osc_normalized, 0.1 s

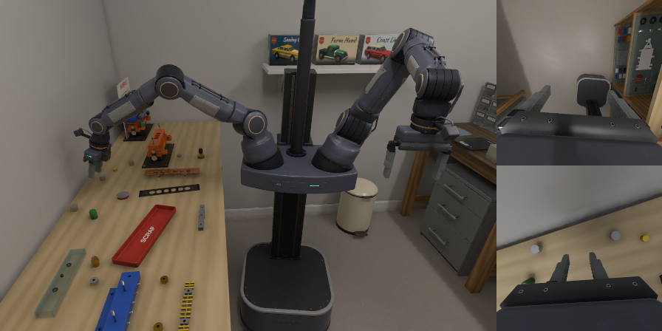R 177 -813 98, -1 -34 -94, -100 5 -1, 38. L 495 237 321, 0 0 -100, 0 -100 0, 110. Base. Camera 1193 -132 697, -88 -6 -47, -7 100 1

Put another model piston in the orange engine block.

[0.143, -0.033, -0.028, -0.006, 0.006, 0.079, 0.31, 0.000, 0.000, 0.000, 0.000, 0.000, 0.000, -1.00, 0.000, 0.000, 0.000]
